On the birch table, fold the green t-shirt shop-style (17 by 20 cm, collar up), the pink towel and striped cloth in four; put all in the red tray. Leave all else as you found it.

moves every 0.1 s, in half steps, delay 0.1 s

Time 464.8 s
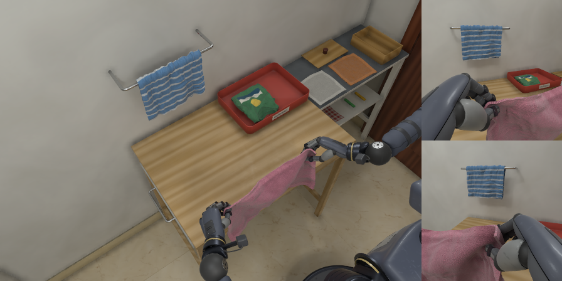C555 R562752405430570483447466578000t518552619i522563627m504556624r487553622l472555610e677725436 L496750359541570558553534422000t519451621i521441626m504449623r487450622l473448609e513743237

R507560489499500498500 L506566493496500499500e515514490
R506564493497500497500 L503568497495500497500
R505568497497500497500 L500570500495500497500
R502568501497500497500 L495568505493500496500
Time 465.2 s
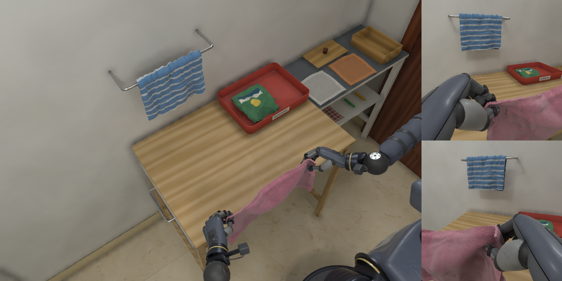C555 R563765403431570482447468578000t518552619i522563627m504556624r487553622l472555610e677734436 L497765358543571556554530421000t519451621i521441626m504449623r487450622l473448609e515744236

R499568502495500497500e499540496 L493568511491500494500
R494566507493500496500e499530498 L490566514489500493500
R490566514491500494500 L487562519489500493500e466472528
R490564516489500493500 L481556526487500493500e453456544
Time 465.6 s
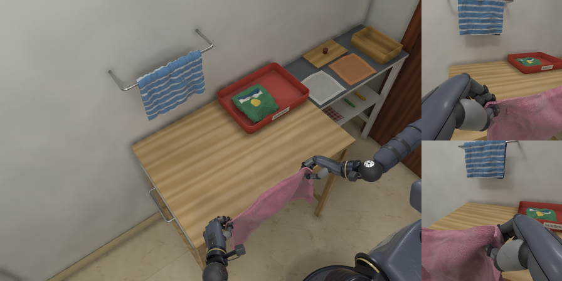C555 R563778404433571479446473580000t518552619i522563627m504556624r487553622l472555610e677742435 L495777360546572552555523420000t519451621i521441626m504449623r487450622l473448609e510740241

R487560519487500493500 L474550535487500493500e446450556
R480552530488500491500 L469542546489500493500e445456568
R473548538486500490500 L466538551489500493500
R470540544488500491500 L464534550489500493500
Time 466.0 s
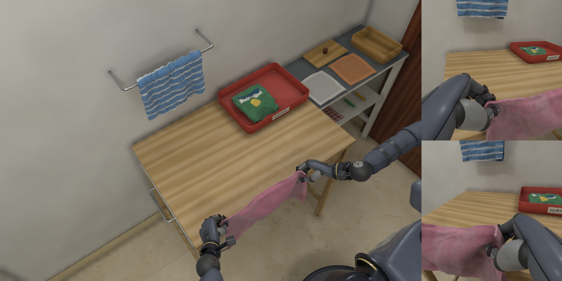C555 R559790409438573473444483581000t518552619i522563627m504556624r487553622l472555610e674744435 L490788368550573546556513418000t519451621i521441626m504449623r487450622l473448609e498731255

R469534546488500491500e487498503 L464532550491500496500e462488573
R469524548489500493500e470482504 L466528549493500496500e472504567
R469520546491502494500 L467528547493498496500e477510564
R467514545495500495500 L467522547495498497500e482512559
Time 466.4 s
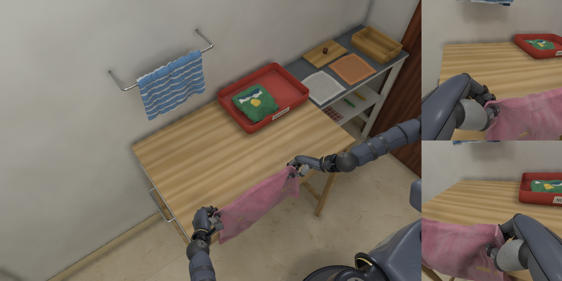C555 R553797418442574466444494582000t518552619i522563627m504556624r487553622l472555610e668742436 L483794378553574541556506417000t519451621i521441626m504449623r487450622l473448609e492730270

R469512546495500495500 L468520543495500497500e486516554
R472510544495500497500 L470516542495500497500e489518551
R473506540495500497500 L473512540e492518546
R474506537 L476510537496498499500e493518544
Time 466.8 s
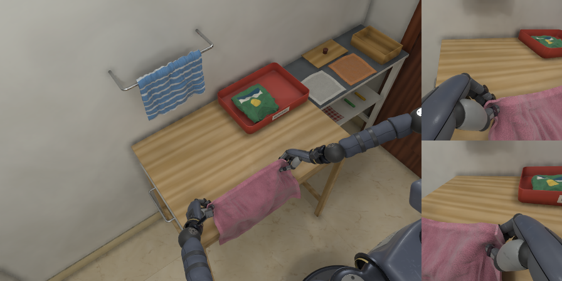C555 R547800428444574462443499582000t518552619i522562627m504556624r487553622l472555610e661737436 L476798388555574538556501417000t519451621i521441626m504449623r487450622l473448609e489734281

R476502535499502498500 L474508535496500499500e495518542
R479502532497502497500 L477506533497500497500
R479498532 L479506532
R480502528498500499500 L480506528498498499500e500518533
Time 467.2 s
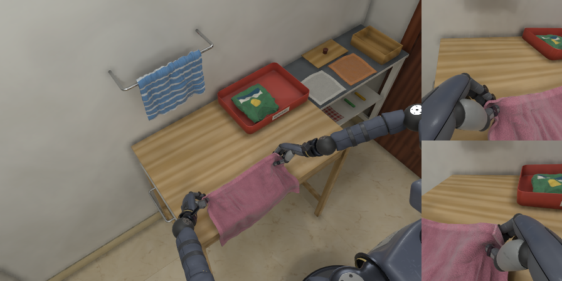C555 R542801435446574461444502583000t518552619i522562627m504556624r487553622l472555610e655733436 L471800395557574536556498417000t519451621i521441626m504449623r487450622l473448609e488738291

R481502526498500499500 L481504526498498499500
R483502525499500498500 L481504524498500499500
R484500523499500498500 L483502525498500499500
R486500521 L484502523498500499500
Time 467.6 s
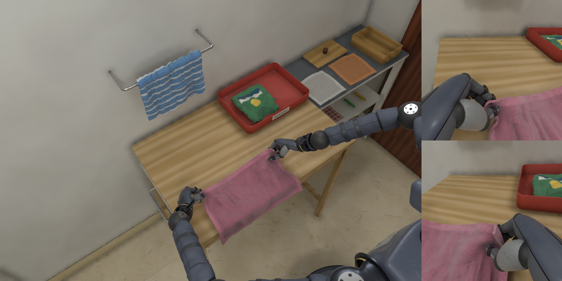C555 R538801441446574460444504582000t518552619i522562627m504556624r487553622l472555610e648729435 L467801401557574536556497417000t519451621i521441626m504449623r487450622l473448609e489741298

R486500521 L486500521498500499500
R487500519498500499500 L486500521
R487500517 L489500520e504514526
R493498513 L493500511
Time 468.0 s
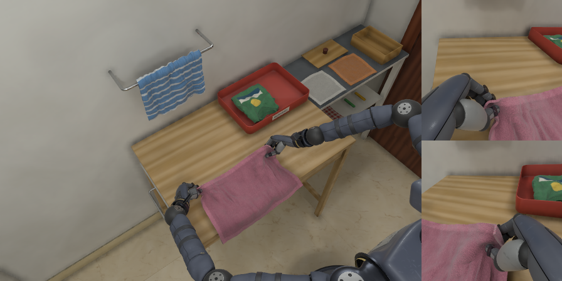C555 R534801445447574459443505582000t518552619i522562627m504556624r487553622l472555610e641724433 L464801406557574535556496417000t519451621i521441626m504449623r487450622l473448609e489743304

hold
hold
R502500501
L500500500
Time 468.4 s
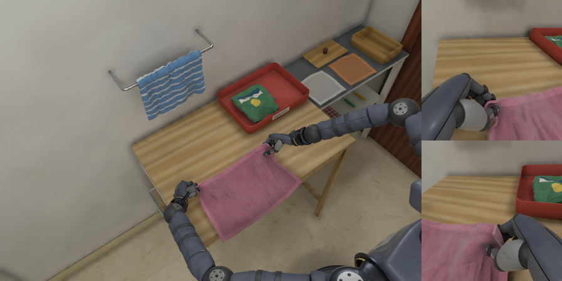C555 R534801446447574459444505582000t518552619i522562627m504556624r487553622l472555610e640723433 L464801406557574535556496418000t519451621i521441626m504449623r487450622l473448609e489743304

hold
L500500500499500498500
hold
L500498500500500500500
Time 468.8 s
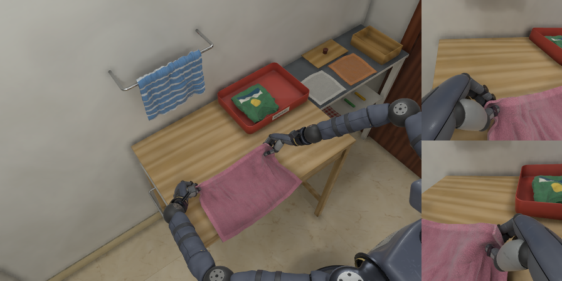C555 R534801446447574459444505582000t518552619i522562627m504556624r487553622l472555610e640723433 L464801406558574535556495418000t519451621i521441626m504449623r487450622l473448609e489743305

L500500500
hold
hold
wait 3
R497500505 L497498505
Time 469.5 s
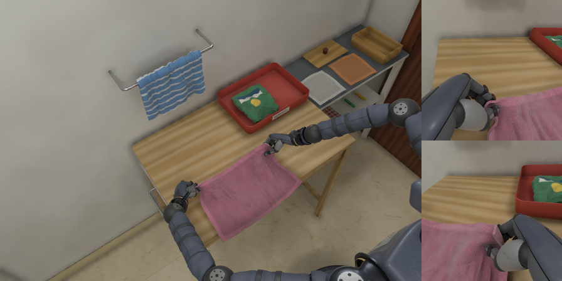C555 R534801446447574459444505582000t518552619i522562627m504556624r487553622l472555610e640723433 L463801406557574535556495418000t519451621i521441626m504449623r487450622l473448609e489743305

R493498511 L491498512
R490498514 L490498516
R490498514 L490498514
R490498514 L490498514
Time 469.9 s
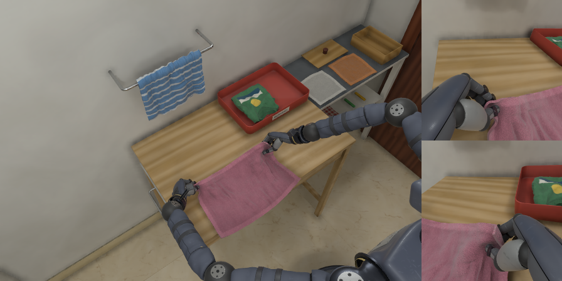C555 R532801449447574459443505582000t518552619i522562627m504556624r487553622l472555610e635720430 L462801409557574535556495417000t519451621i521441626m504449623r487450622l473448609e490744309

R491496512 L493496513
R495496505504500499500 L499494504501500502500
R501494498509500498500 L503488497505500505500
R506496491509500498500 L504484491506500508500
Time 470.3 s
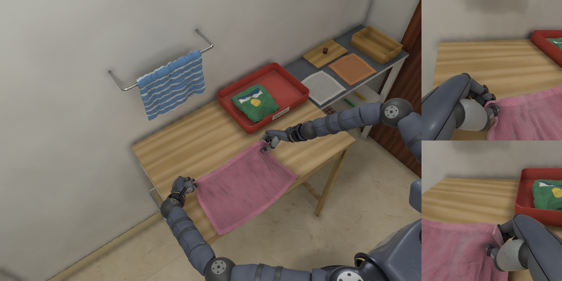C555 R531801450447576461444503582000t518552619i522562627m504556624r487553622l472555610e633719430 L461800410556575536556497417000t519451621i521441626m504449623r487450622l473448609e490744309

R506492491510500501500 L509484490506500508500
R507494489510500501500 L509484488506500508500
R508492492510500501500 L510486486506500508500
R507492489510500503500 L510484484506500508500
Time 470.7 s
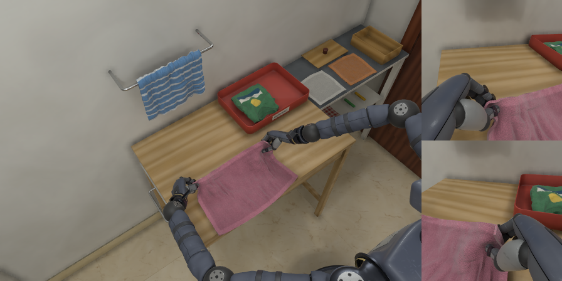C555 R533799448447578467444497582000t518552619i522563627m504556624r487553622l472555610e642726433 L462797408552576539556504417000t519451621i521441626m504449623r487450622l473448609e489742302

R509492488511500505500 L511484482508500508500
R511492482511500507500 L516484479510500509500
R513490481512500509500 L519486476512500509500
R514492479514500510500 L519486474514500510500
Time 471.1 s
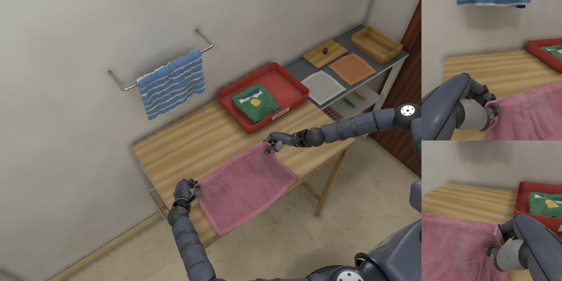C555 R535797445444578474444487582000t518552619i522563627m504556624r487553622l472555610e651735435 L465793404546576545556514418000t519451621i521441626m504449623r487450622l473448609e489741293

R516492479514500510500 L520488470516500508500
R516494477515500512500 L521490468516500508500
R517496475517500513500 L521494468516502510500
R517498475517500513500 L523494469518502511500
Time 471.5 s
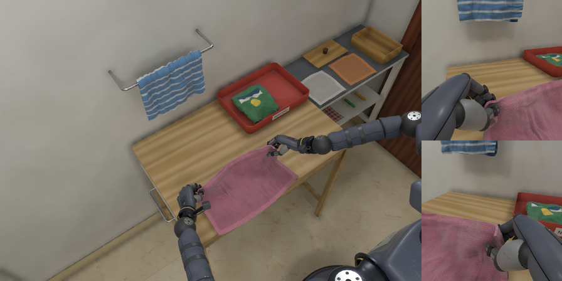C555 R538796441438576483446473580000t518552619i522563627m504556624r487553622l472555610e659746435 L469791398541574553554527420000t519451621i521441626m504449623r487450622l473448609e490743281

R517498475517500513500 L525494469520500511500e518528447
R517502475517500515500 L523496467519500513500e522536448
R515502475519500515500t503527482 L523498467517500513500e526538449
R516502477519500513500 L523500469519500513500e527538453
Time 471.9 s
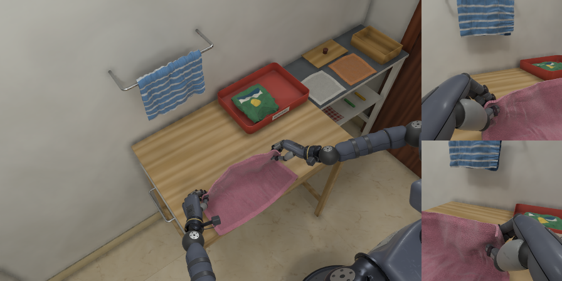C555 R541796436430571494450456574000t518552619i522563627m504556624r487553622l472555610e665757432 L474790390534569564550545426000t519451621i521441626m504449623r487450622l473448609e494749270

R516502477519500513500 L525502469520500511500e532548457
R517504475521500514500 L523506469519500513500
R517508475521500516500 L521510466521500514500l500501500
R517510475519500515500 L521514468521500514500i498527487e558584468
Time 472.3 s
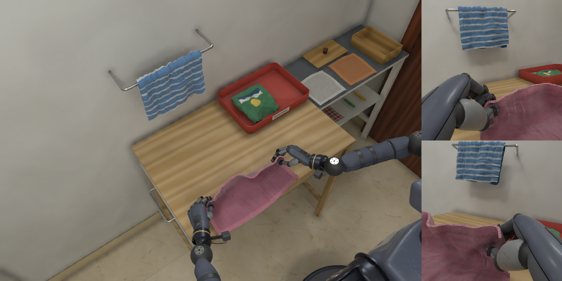C555 R544796432424564503454442568000t518552619i522563627m504556624r487553622l472555610e670767428 L478791385528563573546558433000t519451621i521441626m504449623r487450622l473448609e502761261

R517512475519498513500e519540476 L519516468521500514500t502470480e566588476
R516512479521498514500e517536475 L518516470519500513500e571584483
R514514479519500513500e515538475 L518516472519500513500e572580492
R514514479517500513500e513536474 L519516474517500513500e572576500
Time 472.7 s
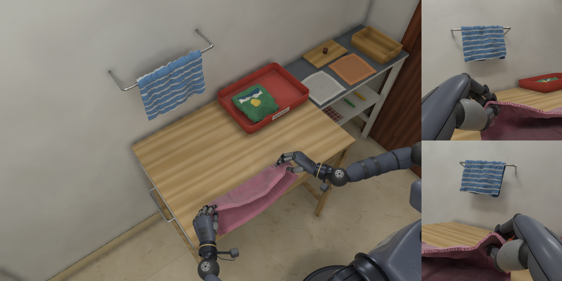C555 R547799427417555513461428557000t518552619i522563627m504556624r487553622l472555610e674775422 L483794378521553582539573443000t520451621i523441626m505450623r487450622l473449609e517778257

R511512480517500513500e510530478 L517518475518500511500e570570508
R512514485517500513500 L516520477516500510500e568564516
R510514484515500512500 L516522479516500510500e565558521
R510514486514500510500 L513522483514502510500e556548523
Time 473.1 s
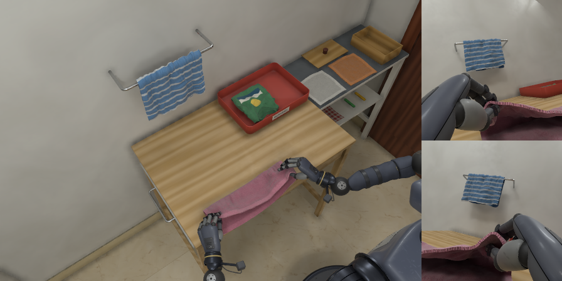C555 R550801423413546519468418548000t518552619i522563627m504556624r487553622l472555610e676781418 L486798373517544588533582453000t520451621i523441626m505450623r487450622l473449609e532792259

R510514486512500509500 L512520485512502509500e547540525
R509512488512500509500 L510518484513500507500e543532524
R509512488513500507500 L512518485513500507500e540528521
R507510489511500507500 L510518486511500507500e534524521
